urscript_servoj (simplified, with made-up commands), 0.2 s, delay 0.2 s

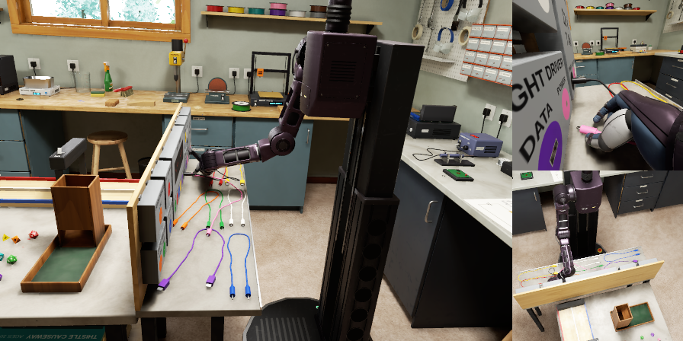R joints 9 5 0 68 -56 -72 149, 455 -356 20, 58 -39 -72, -48 -87 9, 11, tips 12 23 105, 13 56 105, 6 37 62, -8 34 55, -18 33 50. Torso joints 789. Base. Camera 355 1063 611, -9 -92 -38, -100 8 6
servoj([0.1503, 0.0845, 0.0000, 1.1877, -0.9778, -1.2512, 2.5943])
rq_move(221)
set_thumb([0.012, 0.023, 0.105])
set_index([0.013, 0.056, 0.105])
set_middle([0.006, 0.037, 0.062])
set_ring([-0.008, 0.034, 0.055])
set_little([-0.018, 0.033, 0.050])
set_torso([0.789])
set_base([0.000, 0.000, 0.0000])

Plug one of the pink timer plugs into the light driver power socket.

servoj([0.1878, 0.0872, -0.0016, 1.0860, -0.9910, -1.2167, 2.6509])
set_middle([0.006, 0.037, 0.061])
